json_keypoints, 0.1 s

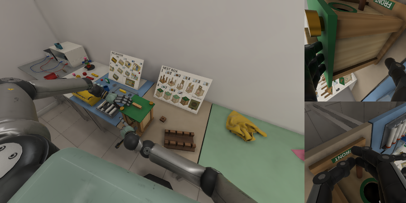R 368 287 84, 46 49 -74, 16 78 61, 0, tips 0 -8 145, 23 2 145, 0 7 147, -23 92 138. L 509 371 141, 12 -82 -56, -6 55 -83, 110, tips 0 65 145, 23 -63 146, 0 -63 147, -23 -63 146. Base. Head 20 48. Camera 122 27 730, 63 22 -74, 34 -94 0
{"right": {"points": [312.6, 228.9, 173.0, 366.1, 279.6, 77.8, 369.3, 295.1, 89.9], "thumb": [0.0, -8.1, 144.6], "index": [23.0, 2.0, 145.4], "middle": [0.0, 6.6, 146.5], "ring": [-23.0, 92.3, 137.7]}, "left": {"points": [494.3, 469.4, 208.3, 504.9, 406.9, 87.4, 512.7, 334.8, 195.3], "thumb": [0.0, 64.7, 144.6], "index": [23.0, -63.1, 146.4], "middle": [0.0, -63.0, 146.6], "ring": [-23.0, -62.7, 146.5]}, "base": [0.0, 0.0, 0.000], "head": [0.342, 0.842]}

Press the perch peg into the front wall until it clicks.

{"right": {"points": [311.6, 230.7, 171.5, 365.2, 280.7, 75.9, 368.6, 296.8, 88.5], "thumb": [0.0, -12.1, 144.6], "index": [23.0, 8.0, 146.4], "middle": [0.0, 9.6, 146.5], "ring": [-23.0, 96.3, 134.7]}, "left": {"points": [492.1, 468.3, 194.3, 501.1, 409.2, 75.5, 510.9, 339.6, 166.3], "thumb": [0.0, 65.0, 144.6], "index": [23.0, -27.5, 147.5], "middle": [0.0, -35.8, 148.7], "ring": [-23.0, -44.0, 148.6]}, "base": [-0.1, 0.1, 0.001]}
